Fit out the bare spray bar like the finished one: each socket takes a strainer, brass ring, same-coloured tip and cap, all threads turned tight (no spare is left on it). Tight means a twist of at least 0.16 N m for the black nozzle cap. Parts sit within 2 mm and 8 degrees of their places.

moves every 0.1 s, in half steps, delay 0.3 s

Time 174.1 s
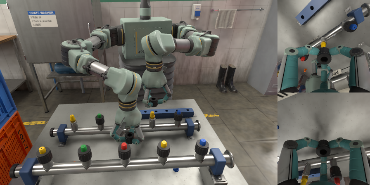C529 R485614373500600500417500555030t500476632i519511631m480511632e429543419 L512597398500600500600500500029t500523631i519490632m480490631e568547439

R339448562503382501500 L501498504
R337462562501382502500
R345474560501382502500
R358484556500384500500
R383492548502396499500
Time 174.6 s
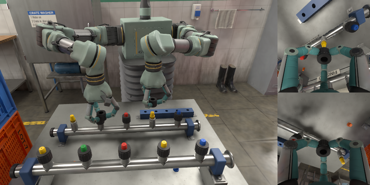C529 R456599383500600500402500480030t500476632i519511632m480511632e403533434 L511597398500600500600500501029t500523631i519490632m480490631e568548439

R409496537502412499500
R443498525501442502500
R471498514501468502500
hold
hold
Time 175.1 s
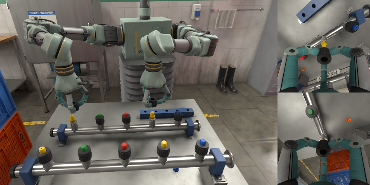C529 R432597392501600500438501422030t500476632i519511632m480511632e387533448 L511597398500600500600500501029t500523631i519490632m480490631e568548439

hold
hold
hold
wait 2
L504496505m507507495
R503496503
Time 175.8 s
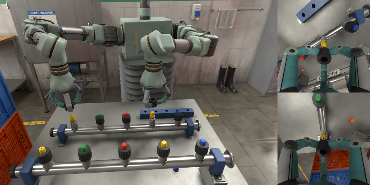C529 R429597393500600501445500416030t500476632i519511632m480511632e386533449 L511597398500600500600500501029t500523631i519490632m480490631e568548439

hold
Rt500506497i491495495m510493494
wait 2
R503522501 L501522502
R503546501 L501546502
R503562501 L501564504
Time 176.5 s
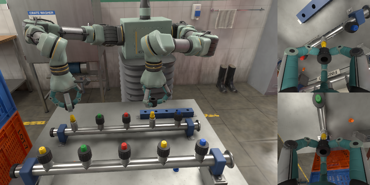C529 R429597393500600501445500416030t500476632i519510632m480511632e387533449 L512597398500600500600500501029t500523631i519490632m480490631e569548439

R501564502 L501564504
R501556504 L501558504
R501550504 L501550504
R501540504 L501542504
R501532504 L501534504
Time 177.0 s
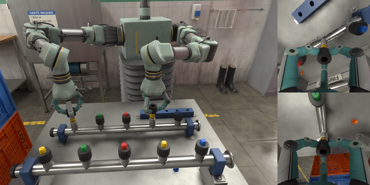C529 R429608393500600501445501416030t500476632i519510632m480511632e387538448 L511608398500600500600500501029t500523631i519490632m480490631e569555439

R501524504 L503524503
R501516502498504501500 L503516501500504500500
R501508502498528501500 L503508503500528500500
R501504504500560500500 L503508503500560500500
R501502504500600500500 L503506503500600500500e497492499
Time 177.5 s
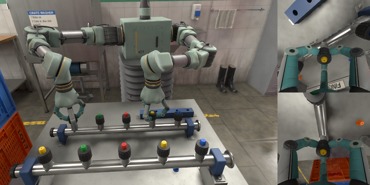C529 R429614393500600500444500417029t500476632i520510632m480510632e387541447 L511614398500600500600500500029t500523631i519490631m480490631e569559439

R501502504500630500500 L503506501501630502500
R501500504500650500500 L501500504502648499500
R501500504500658500500 L501500504500658500500
R501500504500662500500 L503500503500662500500
R501500504500664500500 L503500503500662500500
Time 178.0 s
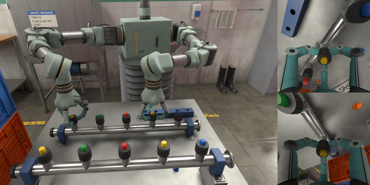C529 R429615393500600500407500464029t500476631i520510631m481511632e386543447 L512615398500600500582500443029t500523631i519490631m480491631e570557439

R501500504500664500500 L503500501500662500500m508505496
R501500504500664500500 L503500501500662500500
R501500504500664500500 L503500501500664500500e496484499
R503500503500664500500m508493495 L503500501500664500500
R503500503500664500500 L503500501500664500500
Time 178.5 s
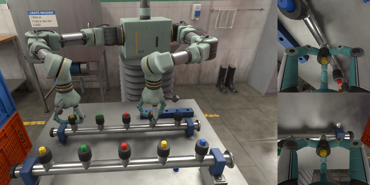C529 R429615393500600500424500565029t500476631i520510631m481511632e385546448 L512615398500600500490500401029t500523631i519490631m480490631e570550439

R503502503500664500500 L501500502500664500500
R503500501500664500500 L501500502500662500500
R503500501502664499500e505512494 L501500502500662500500e492488501
R503500501502664499500 L501500502500662500500
R503500501502664499500 L501500502500664500500
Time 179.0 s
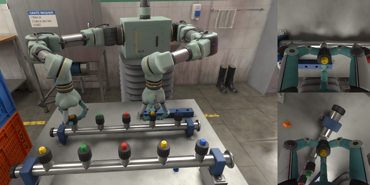C529 R430615393500600499532501595029t500476631i520510631m481510632e385549448 L512615398500600500404500472029t500523631i519490631m480490631e570546439

R503500501500664500500 L501500502500664500500
R501500502500664500500 L501500502500664500500
R501500502500664500500 L501500502500664500500
R501500502500664500500 L499500503500660500500
R501500502502664499500 L499500503500644500500
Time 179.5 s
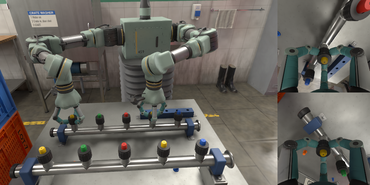C529 R430615393500600500596500527029t500476631i520510631m480510632e385552448 L512615398500600500423500564029t500523631i519490631m480490631e569543439

R501500502502660499500e503514497 L501500502498620501500
R501500502502644499500 L501500502498582501500
R501500502500622500500
R501500502500582500500
R501500502500546500500
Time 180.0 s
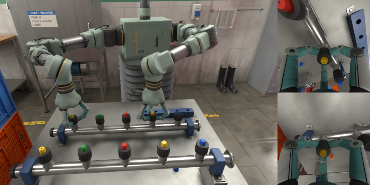C529 R430615393500600500564500423029t500476631i520510631m480510632e385555448 L512615398499600500505500600029t500524631i519490631m480491631e567540439

hold
hold
hold
hold
Rt500505498i492497496m506494496 Lt500495498i495505497m506504497
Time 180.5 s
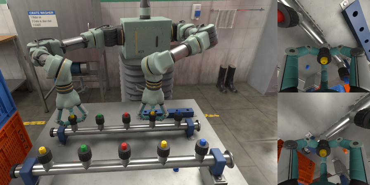C529 R430615393500600500541500409029t500476631i520510631m480510632e385556448 L512615398499600500510500599029t500524631i519490631m480491631e567540439

Rt500502500i497499499m502498499 Lt500498499i498502499m502501499
Rt500499500i501500500m499500500 Lt500501500i501500500m499500500
Rt500498500i502501500m498501500 Lt500502500i502499500m498499500
R501500502500498500500t500496500i503502500m497501500 L501500504500498500500t500503500i503498500m497498500
R501500502500492500500m497502500 L501500504500492500500t500503500m497498500
R501498504500470500500 L501498504500470500500
R501496504500440500500i502502500m498502500 L501496504500442500500i502498500
R501496504500402500500 L501496504500406500500t500501501i502498501m499498501
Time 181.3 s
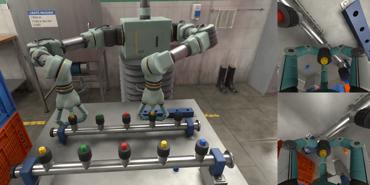C529 R430615393500600500541500409035t500473632i522511632m478511632e385556448 L512615398499600500510500599035t500527631i522489632m477489631e567540439

R501496504500372500500t500500501i501502501 L501496504500376500500i502498501
R501496502500352500500 L501496502500356500500i501498501e499524498
R503496501498344501500m500501501 L501498504500346500500t500500501m500499501
R503496501500340500500 L503498503500342500500
R503496503500338500500 L503498503500340500500
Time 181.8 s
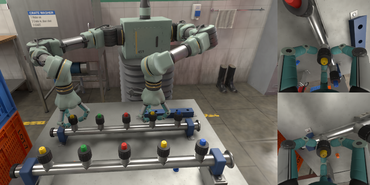C529 R429615393500600501581500442040t500471632i524514632m475514632e385554448 L512615398500600500460500592040t500529632i524487632m475487632e568541439

R501496504500338500500 L501496504500340500500
R501496504500338500500e503480495 L501498504500340500500e496514499
R501496504500338500500 L501496502500342500500e496518499
R501496502500336500500 L501498502500342500500
R501496502500336500500 L503498503500340500500
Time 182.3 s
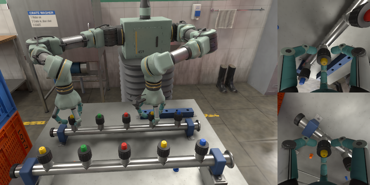C529 R429615393500600500585500552041t500472633i525514633m475514633e385551448 L512615398500600500400500500041t500529633i524486633m475486633e569545439

R501496502500336500500 L503496503499340498500
R501496502499338498500e506482494 L503496503499340498500e499530496
R503498503499338498500 L501498504499342498500
R503496501499338498500 L501498504500340500500
R501498504500338500500 L501500504500340500500
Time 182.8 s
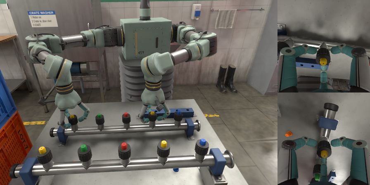C529 R429615393500600500504500600041t500472633i525514633m475515633e386548447 L512615398500600500442500419041t500529633i524486633m475486633e569549439

R501498504498336501500 L501498502498340501500
R501496504498336501500 L501498502500342500500
R501496502500336500500 L501496504500342500500
R501496502500338500500 L501498504500342500500
R501496502500338500500e508482493 L501496504500340500500e492536502
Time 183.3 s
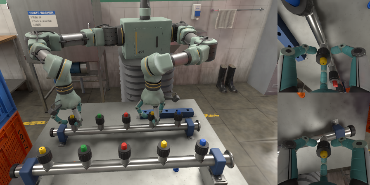C529 R429615393500600500413500550041t500472633i525514633m475515633e386545447 L512615398500600500543500410041t500529633i524486633m475486633e569554439

R501496502500338500500 L503498503500340500500
R501496504500338500500 L501498504500340500500
R501496504500340500500 L503498503500344500500
R503496503500356500500 L501498504500360500500
R501498504500380500500 L501498502500384500500
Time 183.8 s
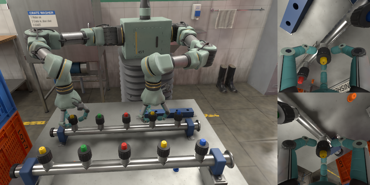C529 R429615393500600500422500438041t500472633i525514633m475515633e386542447 L512615398500600501600500504041t500529633i524486633m475486633e569561439

R503496501500420500500 L501496502500422500500
R501496502500456500500
hold
L501498504500494500500
hold
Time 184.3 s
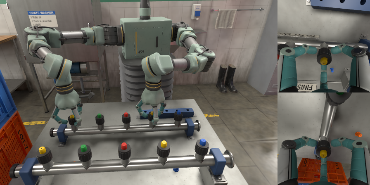C529 R429615393500600500484500401041t500472633i525514633m475515633e387541447 L512615398500600500572500569041t500529633i524486633m475486633e568565440

hold
Rt500505500i496498500m504497500 Lt500495500i496502500m504502500
R503498503500502500500i496497500 L503498503500502500500t500494500m505502500
R503498503500512500500t500505500i496497500m505497500 L503496503500512500500i496503500m505502500
R501498502500524500500t500499500i496497500m505497500 L503496503500526500500t500501500i496503500m505503500
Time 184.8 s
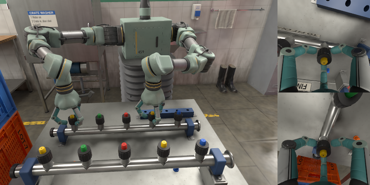C529 R429615393500600500486500401040t500472633i524514633m476514633e387541447 L511615398500600501570500571040t500528633i524486633m476486633e568565440

R501496502500546500500i499500500m505497500 L501496502500548500500i496503500m500501500
R501498502500570500500t500501498i496498497m504498497 L501498502500570500500t500499499i498501499m503502498
R501498504500602500500t500505497i492496495m507496495 L501498504500600500500t500495497i494504495m507504495
R501496504500628500500t500506497m507495494 L503498503498626501500t500494497i493505495m508504495e499478496
R502496506500644500500t500505498m506495496 L503496503498644501500
